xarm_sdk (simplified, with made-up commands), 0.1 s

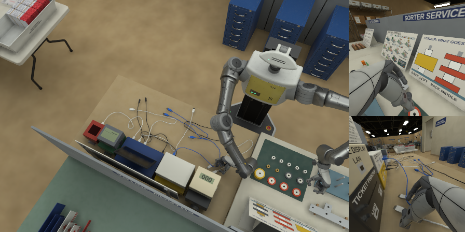R 642 -60 35, 56 -32 -77, -50 -86 0, 13, tips 16 30 122, 18 71 123, 7 47 80, -11 43 71. L 559 459 223, 46 -27 -85, -50 -87 0, 12, tips 16 -31 122, 18 -71 123, 7 -47 80, -11 -43 71. Base. Camera 1136 -30 1838, -36 -24 -90, -46 89 -5
right.set_servo_cartesian([641.6, -60.0, 35.2, 179.9, -40.1, -30.2])
right.set_gripper_position(104)
right.move_thumb(16.3, 30.0, 122.3)
right.move_index(18.1, 70.9, 123.4)
right.move_middle(6.9, 46.9, 80.3)
right.move_ring(-10.8, 43.2, 71.3)
left.set_servo_cartesian([558.8, 459.3, 222.6, -180.0, -32.3, -29.8])
left.set_gripper_position(97)
left.move_thumb(16.5, -31.2, 122.4)
left.move_index(17.8, -71.2, 123.2)
left.move_middle(6.9, -47.2, 79.9)
left.move_ring(-10.7, -43.5, 70.9)
base.move(0.0, 0.0, 0.0)

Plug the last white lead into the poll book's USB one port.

right.set_servo_cartesian([644.6, -61.3, 30.7, 179.9, -40.0, -30.2])
right.set_gripper_position(106)
right.move_thumb(16.6, 29.7, 122.4)
right.move_index(18.0, 70.9, 123.5)
right.move_middle(6.8, 46.9, 80.9)
right.move_ring(-10.8, 43.2, 72.0)
left.set_servo_cartesian([558.9, 459.4, 222.6, -180.0, -32.3, -29.8])
left.set_gripper_position(95)
left.move_thumb(16.7, -31.2, 122.5)
left.move_index(17.8, -71.0, 123.1)
left.move_middle(6.9, -47.4, 80.2)
left.move_ring(-11.3, -43.1, 70.9)
base.move(0.0, 0.1, 0.0)
